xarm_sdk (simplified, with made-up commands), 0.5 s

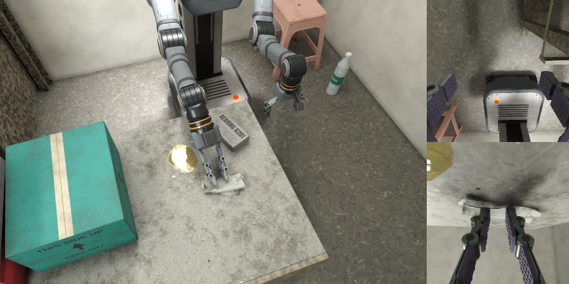R 840 -241 803, 73 9 -68, -12 99 0, 22. L 596 97 669, 0 0 -100, 0 -100 0, 106. Camera 1212 -388 1590, -52 18 -84, 32 95 1
right.set_servo_cartesian([840.5, -241.2, 803.0, -179.7, 47.1, -172.6])
right.set_gripper_position(173)
left.set_servo_cartesian([596.5, 96.5, 668.7, -179.9, 0.1, 0.0])
left.set_gripper_position(850)

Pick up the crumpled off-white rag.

right.set_servo_cartesian([823.6, -237.3, 801.8, -179.6, 42.7, -176.6])
left.set_servo_cartesian([596.6, 96.5, 668.7, -179.9, 0.1, 0.0])
